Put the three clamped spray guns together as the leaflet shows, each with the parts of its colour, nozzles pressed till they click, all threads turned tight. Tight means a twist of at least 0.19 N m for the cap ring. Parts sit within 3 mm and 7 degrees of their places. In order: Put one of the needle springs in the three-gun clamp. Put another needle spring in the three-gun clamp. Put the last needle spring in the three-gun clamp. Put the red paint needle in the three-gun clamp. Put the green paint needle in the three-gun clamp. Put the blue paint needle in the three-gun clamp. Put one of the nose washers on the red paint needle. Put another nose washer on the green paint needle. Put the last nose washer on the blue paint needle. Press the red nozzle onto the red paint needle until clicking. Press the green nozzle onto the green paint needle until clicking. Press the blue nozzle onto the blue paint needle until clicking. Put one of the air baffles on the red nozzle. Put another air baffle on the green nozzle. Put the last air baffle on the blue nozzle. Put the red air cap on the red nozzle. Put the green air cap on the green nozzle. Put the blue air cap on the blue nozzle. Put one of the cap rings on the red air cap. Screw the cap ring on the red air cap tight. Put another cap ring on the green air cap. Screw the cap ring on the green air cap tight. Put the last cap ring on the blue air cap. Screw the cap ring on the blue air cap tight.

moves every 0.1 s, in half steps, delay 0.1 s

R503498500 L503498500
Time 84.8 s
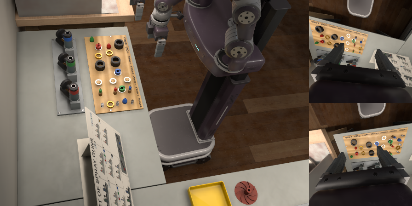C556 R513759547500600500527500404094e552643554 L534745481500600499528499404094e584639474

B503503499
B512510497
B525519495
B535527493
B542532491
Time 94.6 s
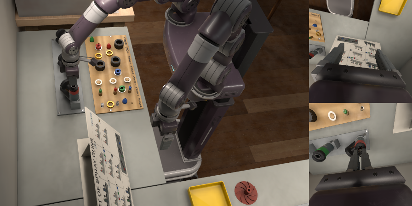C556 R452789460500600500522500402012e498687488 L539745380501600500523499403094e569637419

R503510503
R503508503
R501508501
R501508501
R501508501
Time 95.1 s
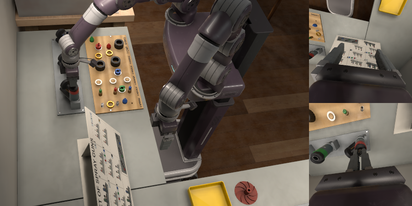C556 R453792460500600500522500402012e498689488 L539745380501600500523499403094e569637419

R500508503
R501508504
R503506503
R503504503
R503502503
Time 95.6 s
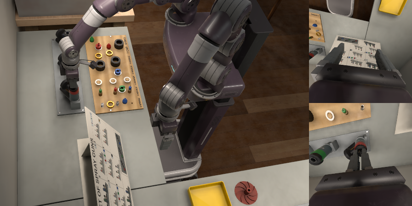C556 R453794460500600500522500402012e497690488 L539745380501600500523499403094e569637419

R501500501500500500515
hold
hold
hold
hold
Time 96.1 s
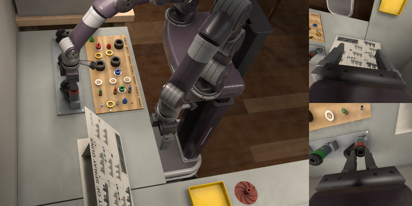C556 R452795460500600500522500402027e497691488 L539745380501600500523499403094e569637419

hold
R507484504
R517470503
R545470501
R572482501
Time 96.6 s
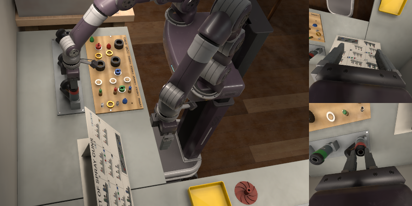C556 R455791460500600500522500402027e500685488 L539745380501600500523499403094e569637419

R591510500
R595538501
R586562501
R572578501
R552590500e495554466 Le501500501
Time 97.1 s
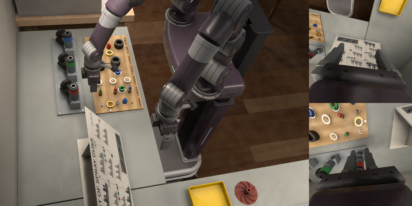C556 R478799460500600500522500402027e506684482 L540745380501600500523499403094e569637418

R537590501500500500500
R521576502
R508554503
R503532503
R501516501
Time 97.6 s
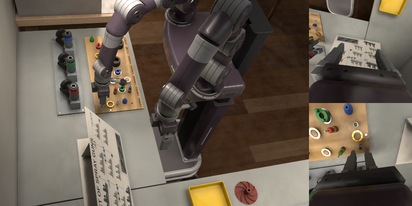C556 R484819460500600500522500402027e504697477 L539745380501600500523499403094e569637419

hold
hold
hold
R501506501
R501516501
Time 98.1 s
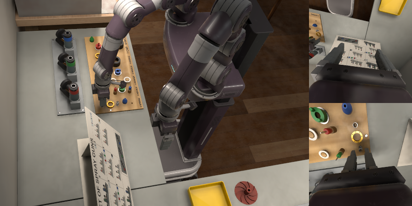C556 R484821460500600500522500402027e504699477 L539745380501600500523499403094e569637419

R503522503
R503522503
R501518501
R501512501
R501506501
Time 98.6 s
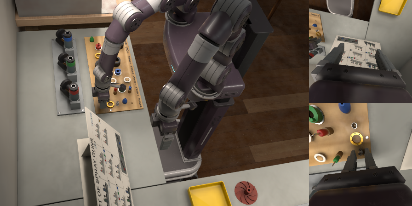C556 R484827460500600500522500402027e504704477 L539745380501600500523499403094e569637419

R501502501
hold
R500498503499500501481
hold
hold
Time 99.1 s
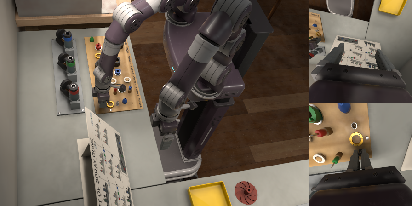C556 R484827460500600500522500402012e504704477 L539745380501600500523499403094e569637419

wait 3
R501482501
R500462503
R493438513
R481418524
R465412539
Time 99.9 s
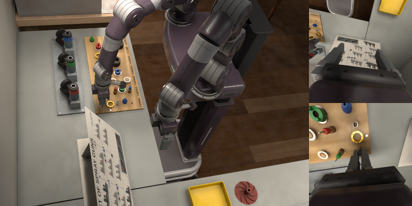C556 R483817461499600499522499403012e504693480 L539745380501600500523499403094e569637419

R455416551
R445422561
R437428565
R434436568
R432440570
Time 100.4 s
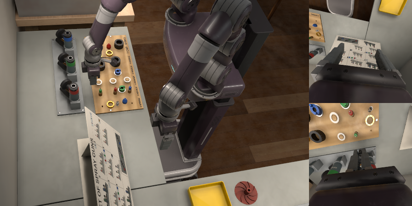C556 R469797475500600499522499403012e500678495 L539745380501600500523499403094e569637419

R430448572
R427454574
R427464574
R433478569
R449498551
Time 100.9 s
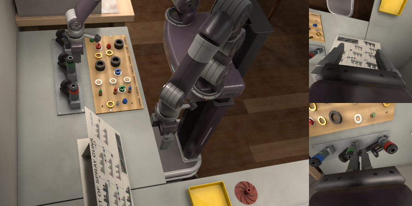C556 R450785493500600499522499402012e494677508 L539745381501600500523499403094e569637419

R468516533
R487518515
R498514507
hold
hold
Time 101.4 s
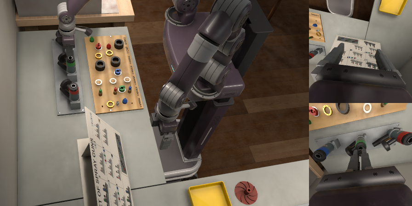C556 R444789499500600500522500402012e491681511 L539745381501600500523499403094e570637419

hold
R501500499
R501504499
R503506497
R503508497
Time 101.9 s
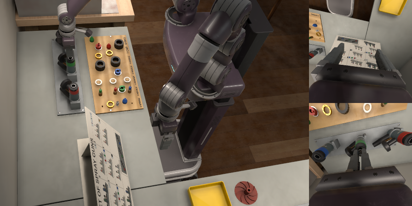C556 R444790499500600500522500402012e491682510 L539745381501600500523499403094e569637419

R503510500
R501510501
R501508501
R501508501
R501510501
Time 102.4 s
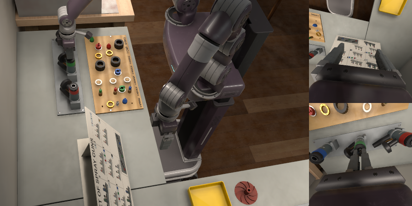C556 R444792498500600500522500402012e490684510 L539745381501600500523499403094e569637419

R501508501
R501506501
hold
R501502501500500500515
hold
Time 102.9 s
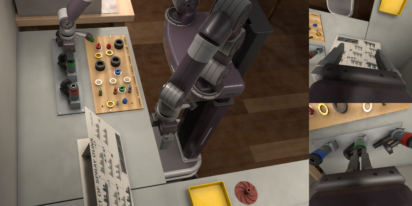C556 R444794499500600500522500402017e490685510 L539745381501600500523499403094e569637419

hold
hold
hold
hold
R509486497
R517474492
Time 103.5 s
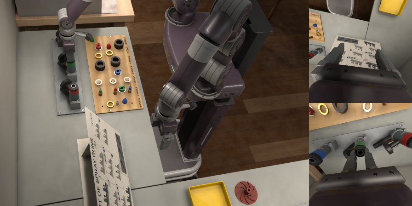C556 R444794498500600500522500402027e490684510 L539745381501600500523499403094e569637419

R539474480
R562484466
R578494454
R586504449
R588514447
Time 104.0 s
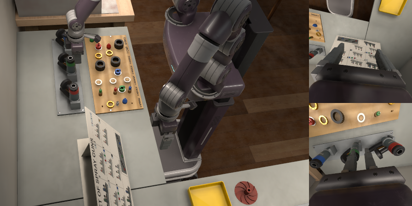C556 R458790490499600500522500402027e498675503 L539745381501600500523499403094e569637419

R589522449
R588528450
R585530450
R585536450
R583542451
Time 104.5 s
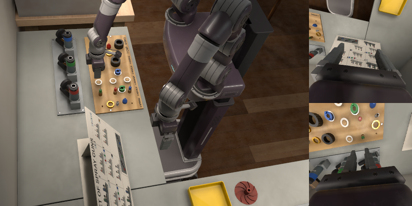C556 R481797476500600500522500402027e506676490 L539745380501600500523499403094e569637419

R580548454
R575556457
R560562465
R549566473
R532558484500500500500
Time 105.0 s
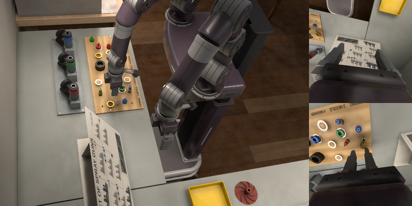C556 R499812465500600500522500402027e512688476 L539745380501600500523499403094e569637419

R514546495
R506530500
R503514500
hold
R501500501
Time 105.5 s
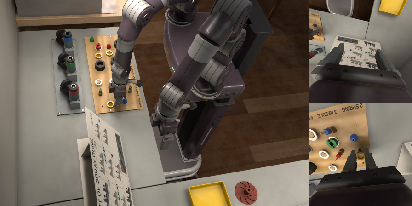C556 R502821463500600500522500402027e512695473 L539745380501600500523499403094e569637419

hold
hold
R501506504
R500514506
R500520506
R501522504
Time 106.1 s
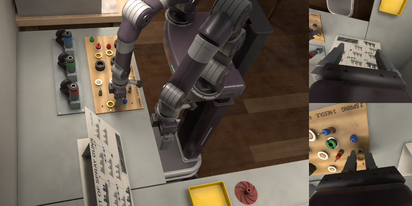C556 R502823464500600500522500402027e511697473 L539745380501600500523499403094e569637419

R503518503
R501512501
R501506501
hold
hold
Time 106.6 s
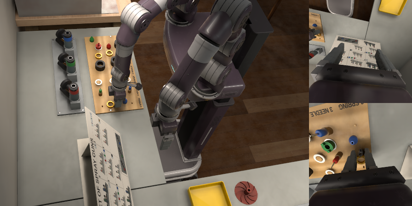C556 R502827464500600500522500402027e511701473 L539745380501600500523499403094e569637419

R501498501500500500481
hold
hold
hold
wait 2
R501482504
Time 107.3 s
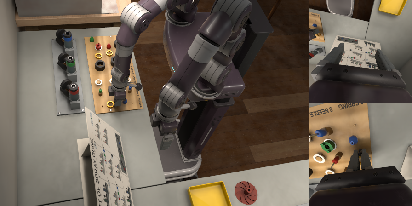C556 R502827464500600500522500402012e511701473 L539745380501600500523499403094e569637419

R498462507
R487440518
R472426535
R456426553
R444432566
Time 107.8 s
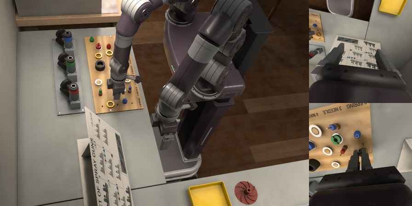C556 R498813468500600500522500403012e509686481 L539745380501600500523500403094e569637419

R436440575
R434446579
R433450580
R431454582
R428458581
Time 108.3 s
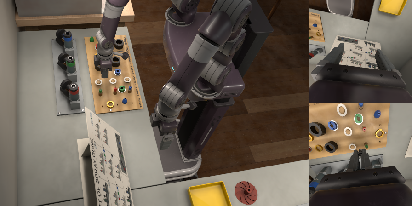C556 R480799488500600500522500403012e501675500 L539745380501600500523500403094e569637419

R427462583
R428464584
R428466584
R427468583
R427472583
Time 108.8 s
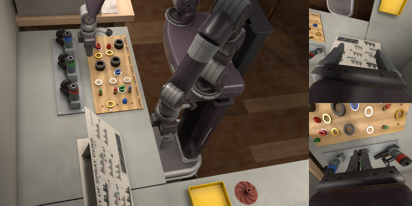C556 R461789509500600500522500402012e496672517 L539745381501600500523499403094e569637419

R425476587
R427480586
R427486583
R433494577
R447506561 L503498500
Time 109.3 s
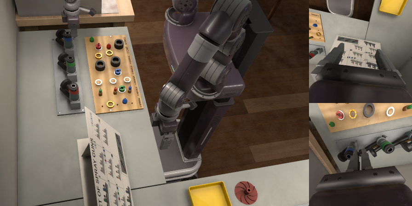C556 R441785531501600500522500402012e490679530 L539745381501600500523499403094e569637419

R466516540
R485518519
R497514506
R501506501
hold
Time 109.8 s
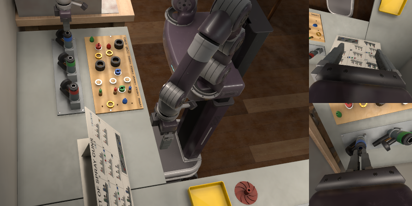C556 R435788538500600500522500402012e488686533 L539744381501600499523499403094e570637419

hold
hold
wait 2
R503498497
hold
hold
